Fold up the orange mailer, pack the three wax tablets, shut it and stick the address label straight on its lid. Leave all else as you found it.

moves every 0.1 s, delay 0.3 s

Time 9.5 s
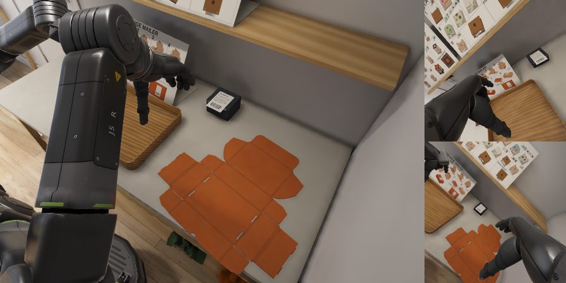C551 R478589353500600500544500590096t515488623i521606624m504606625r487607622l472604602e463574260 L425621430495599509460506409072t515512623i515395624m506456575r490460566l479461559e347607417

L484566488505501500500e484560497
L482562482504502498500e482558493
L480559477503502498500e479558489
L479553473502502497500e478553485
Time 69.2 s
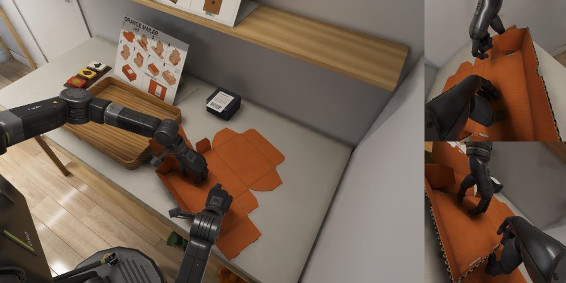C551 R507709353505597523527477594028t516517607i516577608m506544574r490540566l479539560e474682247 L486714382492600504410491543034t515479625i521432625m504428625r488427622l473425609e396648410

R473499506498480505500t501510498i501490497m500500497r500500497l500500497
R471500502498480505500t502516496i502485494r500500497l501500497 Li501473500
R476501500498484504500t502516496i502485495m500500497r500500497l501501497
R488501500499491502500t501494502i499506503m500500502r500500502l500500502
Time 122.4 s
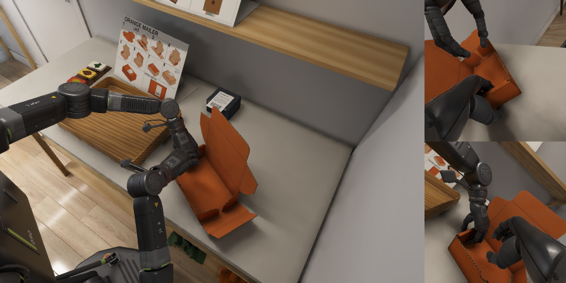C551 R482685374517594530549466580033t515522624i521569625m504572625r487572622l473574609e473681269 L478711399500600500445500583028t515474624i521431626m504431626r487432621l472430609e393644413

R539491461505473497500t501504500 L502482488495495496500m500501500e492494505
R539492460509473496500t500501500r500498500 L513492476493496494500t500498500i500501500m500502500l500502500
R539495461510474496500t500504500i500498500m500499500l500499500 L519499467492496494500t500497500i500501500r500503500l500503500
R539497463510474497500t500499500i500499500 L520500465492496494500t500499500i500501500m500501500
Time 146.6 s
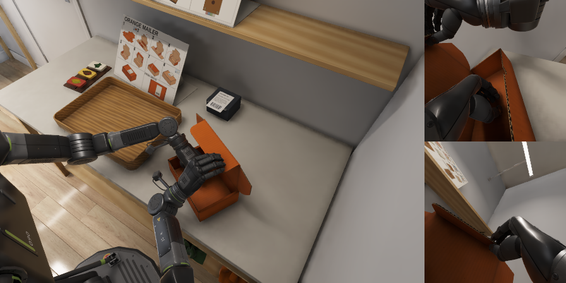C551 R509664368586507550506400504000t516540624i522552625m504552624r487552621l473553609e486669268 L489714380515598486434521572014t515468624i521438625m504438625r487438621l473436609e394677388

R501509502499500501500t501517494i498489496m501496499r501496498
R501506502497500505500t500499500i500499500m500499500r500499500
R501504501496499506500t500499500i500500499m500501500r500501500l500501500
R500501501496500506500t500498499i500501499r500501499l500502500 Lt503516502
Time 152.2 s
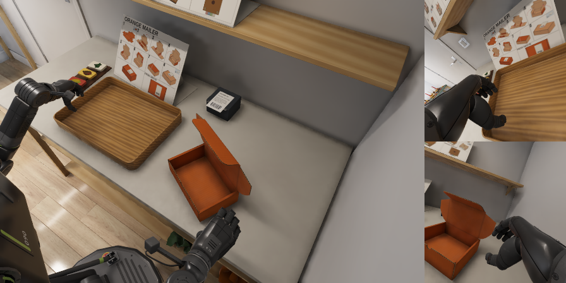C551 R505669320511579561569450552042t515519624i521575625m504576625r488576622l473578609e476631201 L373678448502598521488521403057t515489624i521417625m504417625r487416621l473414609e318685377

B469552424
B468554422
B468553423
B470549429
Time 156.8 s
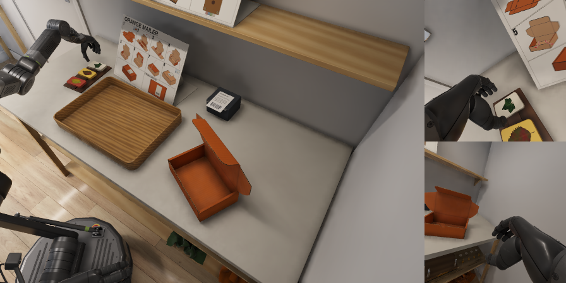C551 R446668291541579546586450508042t515519624i521575625m504576625r488576622l473578609e359631204 L352697554500600500457500410061t515491624i521415625m504415625r487414621l473412609e317662460

hold
hold
L508515497500499500500i500501500r500501500l500501500
L514530496500498499500
L512536496
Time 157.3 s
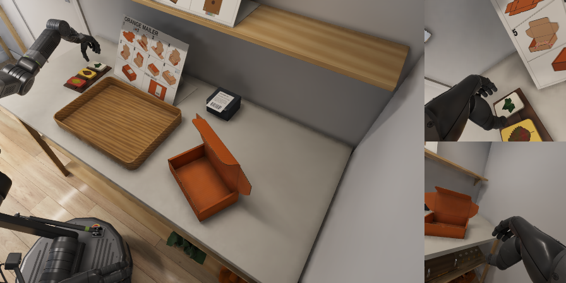C551 R446668291541579546586450508042t515519624i521575625m504576625r488576622l473578609e359631204 L352697553500600500457500410061t515491624i521415625m504415625r487414621l473412609e316662460

L506531498500499500500
L502520498
L501509499
hold
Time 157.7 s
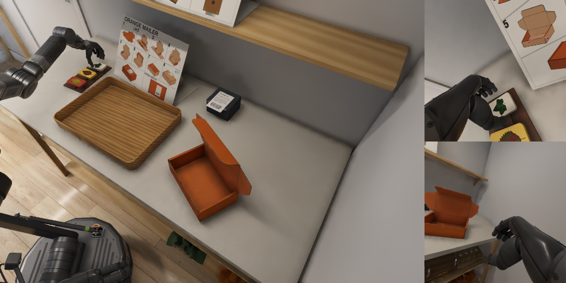C551 R447668291541579546586450508042t515519624i521575625m504576625r488576622l473578609e359631204 L356707553500600500458500409061t515491624i521416625m504415625r487415621l473413609e319665458

L500502499t501499500
hold
Lt501494500i500505500m500506500r500506500l500506500
Lt500489500i500511500m500511500r500511500l500512500
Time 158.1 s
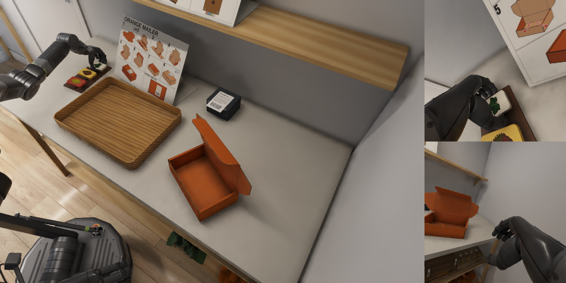C551 R446668291541579546586450508042t515519624i521575625m504576625r488576622l473578609e359631204 L357712552500600500459500409061t514492624i521416625m504415625r487415621l473413609e320666458

Lt500488500i500512500m500512500r500512500l500511500
Lt500488500i500505500m501500500r500505500l500505500
Lt501498500i500501500m501501499
Lt501491499i500504499m501502499r501501500
Lt501486498i500508499m500505499r501503500
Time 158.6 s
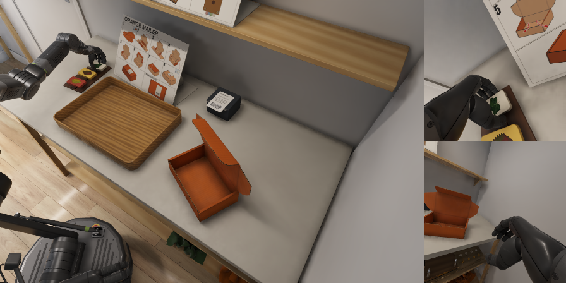C551 R446668291541579546586450508042t515519624i521575625m504576625r488576622l473578609e359631204 L357712553500600500459500409051t514487625i521424626m503419626r487425621l473424609e320666458

Lt501485498m500506499
L500497498t501482497i500510498m500509498l500502500
L500487498i500511498r500503499l500503500
L500473499m500506499r500504499
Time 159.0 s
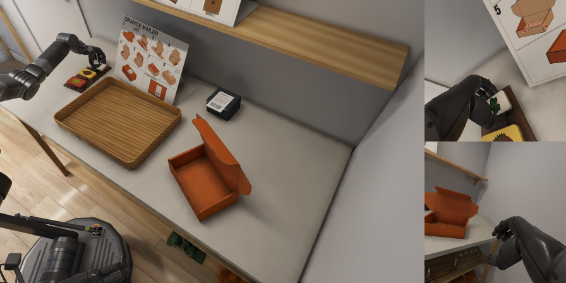C551 R446668291541579546586450508042t515519624i521575625m504576625r488576622l473578609e359631204 L357712553500600500459500409049t515486624i521425626m504419626r488425622l473425609e320666458

L501461499i499512498m500503500
L501464499
L501481499
hold
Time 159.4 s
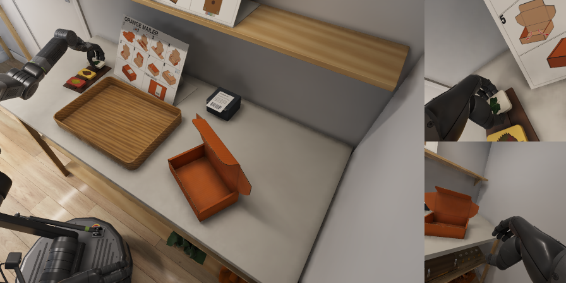C551 R446668291541579546586450508042t515519624i521575625m504576625r488576622l473578609e359631204 L356705552500600500459500409045t515485624i521425625m504424625r488425622l473427609e319665458

hold
hold
L513494480500503500500
L525489461500505500500
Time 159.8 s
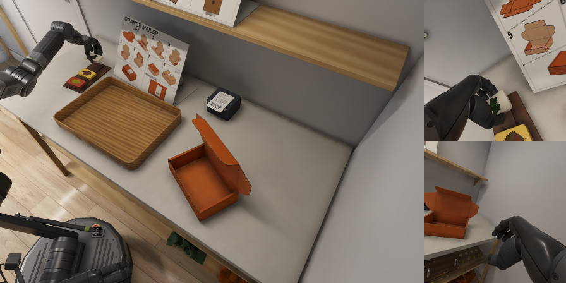C551 R446668291541579546586450508042t515519624i521575625m504576625r488576622l473578609e359631204 L356699552500600500459500409045t515485624i521425625m504424625r487425622l473428609e318663459

L530488450500506500500
L529489451500506500500
L529491450499507500500e492513485
L529493451499507500500
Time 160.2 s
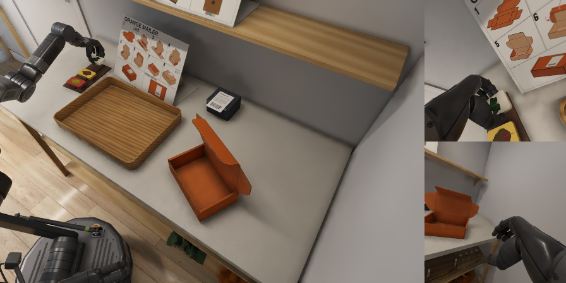C551 R446668291541579546586450508042t515519624i521575625m504576625r488576622l473578609e359631204 L363696543500600500455500411045t515485624i521425625m504424625r487425622l473428609e316667456

L530495450499507500500
L530496449499507500500
L529496448499507500500
L528497448499507500500
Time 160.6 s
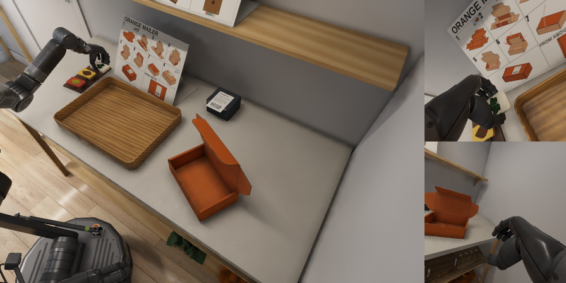C551 R446668291541579546586450508042t515519624i521575625m504576625r488576622l473578609e359631204 L374693522500600501446501416045t515485624i521425625m504424625r487425622l473428609e313674449

L528497448499508500500t499483497i500511498
L528498448499508500500
L527498449499507500500
L528499449500507500500
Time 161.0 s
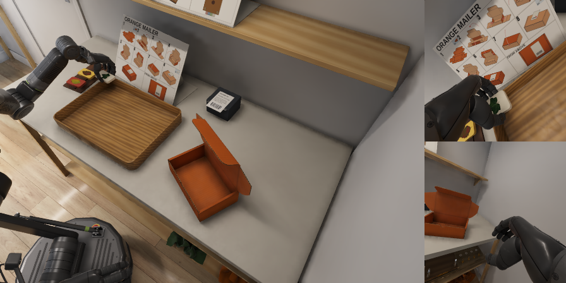C551 R446668291541579546586450508042t515519624i521575625m504576625r488576622l473578609e359631204 L386692501500600500438500421045t515485624i521425625m504424625r487425622l473428609e313679444

L531498451500507500500
L533499453499507500500
L537499456499507500500
L540499459500506500500
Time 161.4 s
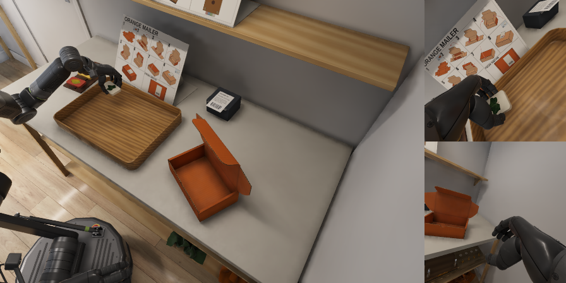C551 R446668291541579546586450508042t515519624i521575625m504576625r488576622l473578609e359631204 L397691480500600501430501428045t515485624i521425625m504424625r487425622l473428609e316682440

L542499461500506500500
L543499462499506500500
L543499463499506500500
L543499462500505500500
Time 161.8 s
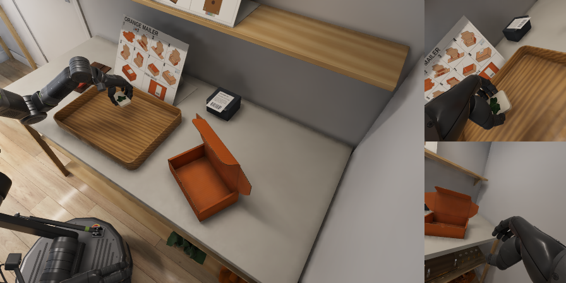C551 R447668291541579546586450508042t515519624i521575625m504576625r488576622l473578609e359631204 L413691462500600500424500435045t515485624i521425625m504424625r487425622l473428609e326684441

L542499463500504500500
L543499463
L544499463499502499500
L544499464500502499500
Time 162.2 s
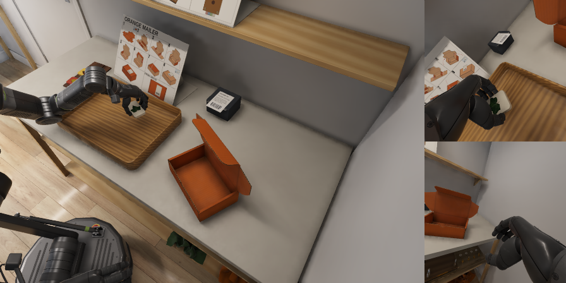C551 R447669291541579546586450508042t515519624i521575625m504576625r488576622l473578609e359631204 L431691446500600500419500441045t514485624i521425625m504424625r487425622l473428609e343684440

L543498465500502499500
L543498464500502499500
L543498462
L542498461500502500500
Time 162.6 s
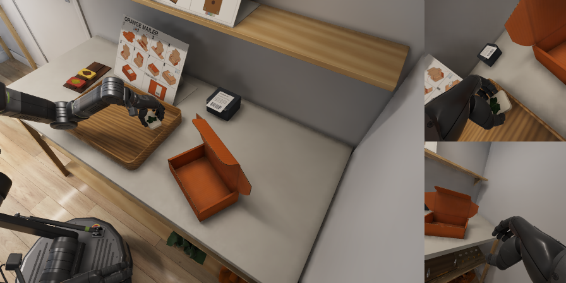C551 R447669291541579546586450508042t515519624i521575625m504576625r488576622l473578609e359631204 L449691431500600500418500443045t514485624i521425625m504424625r487425622l473428609e361684433

L539498461
L537499460500502499500
L536500458
L535500457e530480476
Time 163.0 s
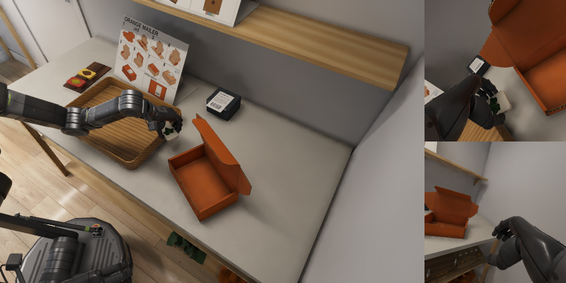C551 R447669291541579546586450508042t515519624i521575625m504576625r488576622l473578609e359631204 L467690415499600500416499445045t514485624i521425625m504424625r487425622l473428609e378680422

L534499456499501499500e530473485
L533502457e528472483
L529513459499502499500e521479475
L523526465500503500500e513488472
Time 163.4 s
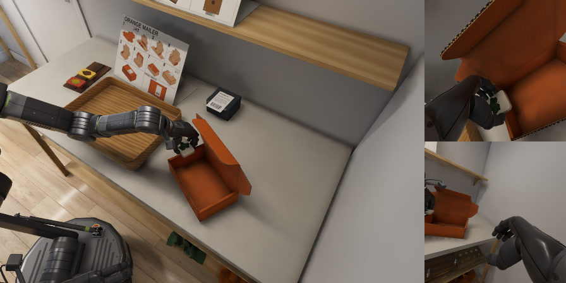C551 R447669290541579546586450508042t515519624i521575625m504576625r488576622l473578609e359631204 L483690397500600500415500447045t514485624i521425625m504424625r487425622l473428609e391673410

L513533479
L505535492499501499500
L499536501
L498533501
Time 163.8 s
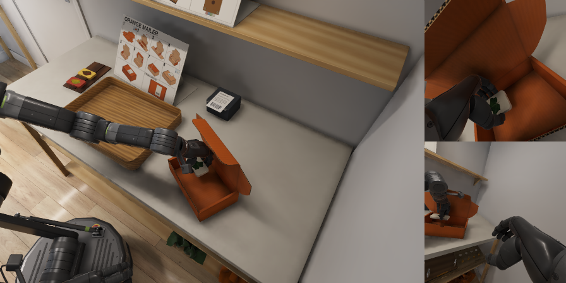C551 R447669290541579546586450508042t515519624i521575625m504576625r488576622l473578609e359631204 L495698381499600501414500450045t514485624i521425625m504424625r487425622l473428609e401664400

L498524501
L499514501t500487499i500508499r500503499
L499506501t500496500i500503500m500501500r500501500
Lt500501500i500499500m500499500r500499500l500499500
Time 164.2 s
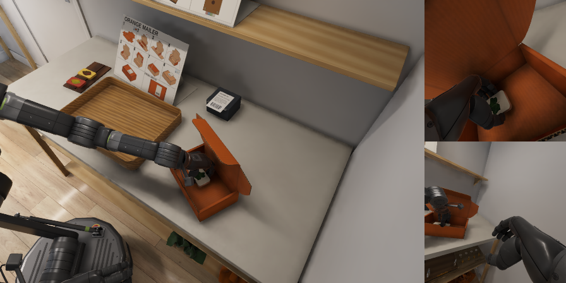C551 R447669291541579546586450508042t515519624i521575625m504576625r488576622l473578609e359631204 L495712380500600500413500450045t514485624i521425625m504424625r487425622l473428609e400666397

Lt500501500i500498500m500498500r500498500l500498500
Lt500501500i500498500m500497500r500498500l500497500
Lt500502500i500497500m500497500r500497500l500497500
Lt500505500i500492500m500494500r500493500l500493500
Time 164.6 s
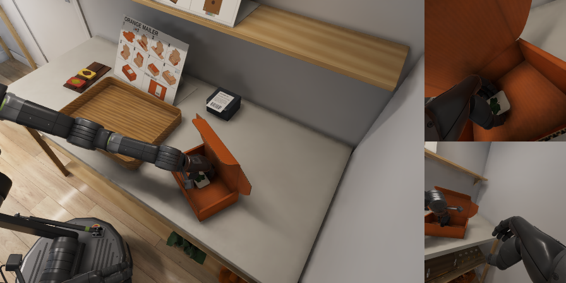C551 R447669290541579546586450508042t515519624i521575625m504576625r488576622l473578609e359631204 L495715380500600500413500450048t514487624i521424626m504424625r487424622l473427609e399667396

Lt500506500i500488500m500493500r500491500l500487500
Lt501503500i500488500
hold
Li500496499l500499500
Li500502500
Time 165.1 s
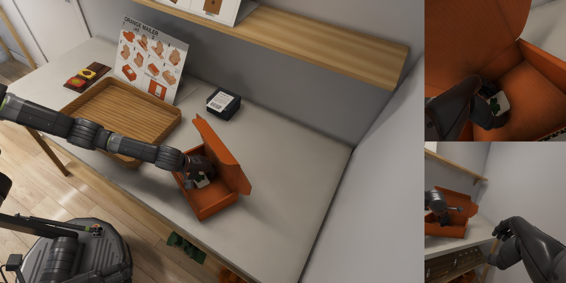C551 R447669290541579546586450508042t515519624i521575625m504576625r488576622l473578609e359631204 L495715380500600500413500450059t514492625i521418626m504417625r487417622l473418609e399667396

Li500504500
Lm500498501
hold
Li500501500
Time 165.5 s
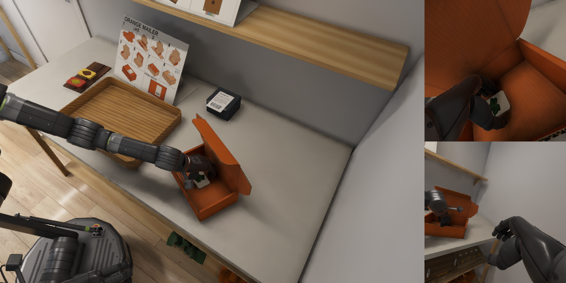C551 R447669290541579546586450508042t515519624i521575625m504576625r488576622l473578609e360631204 L495715380500600500413500450064t515493624i521411625m504415625r487414622l473412609e399667396

hold
L500490501
L499474501
L499457503
L496449506m500501500
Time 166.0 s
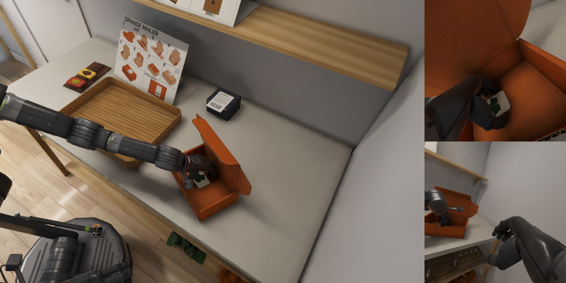C551 R447669290541579546586450508042t515519624i521575625m504576625r488576622l473578609e360631204 L495714380500600500413500450063t515493624i521414625m504415626r487414622l473412609e399667396

L489453516500499500500
L478468530500498501500e492505528
L470482542500498501500e483513537
L466492547e476517540
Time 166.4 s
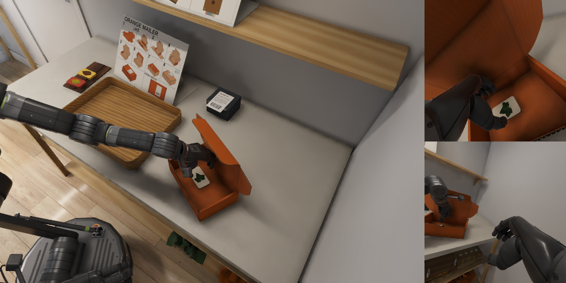C551 R447669290541579546586450508042t515519624i521575625m504576625r488576622l473578609e359631204 L494697381501600500414500450064t515492624i521414625m504414626r487414622l473412609e400665399

L464498548
L463500545
L461500544
L460500544500499500500
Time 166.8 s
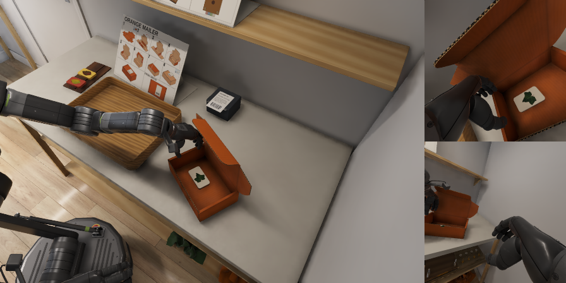C551 R447669291541579546586450508042t515519624i521575625m504576625r488576622l473578609e360631204 L482690398501600500415500448063t515492624i521414625m504414626r487414622l473412609e394670413

L459500543
L458500541500499501500
L456500540500499501500
L456501538500498501500e456500532
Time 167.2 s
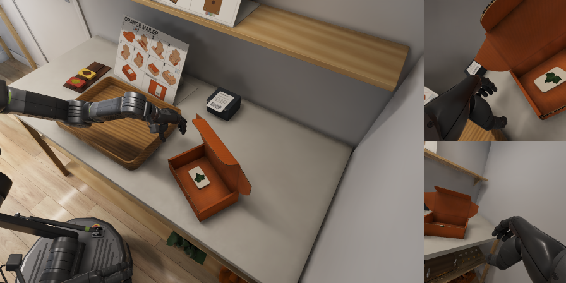C551 R447669291541579546586450508042t515519624i521575625m504576625r488576622l473578609e359631204 L466690416501600500415501447063t515492624i521414625m504414626r487414622l473412609e380676428

L455501538
L456500537
L456500538500499500500
L457500537500498500500
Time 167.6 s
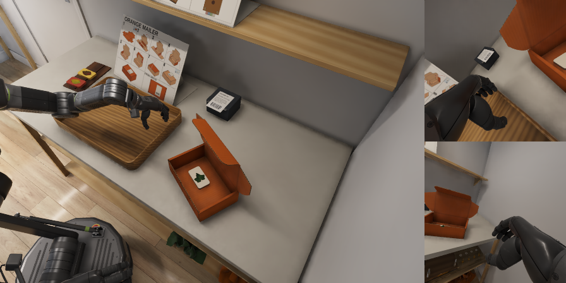C551 R447669291541579546586450508042t515519624i521575625m504576625r488576622l473578609e359631204 L448691432501600500416500446063t515492624i521414625m504414626r487414622l473412609e362678441

L457500538500497501500
L459500538500496501500
L459500539500495501500
L458500540500495500500
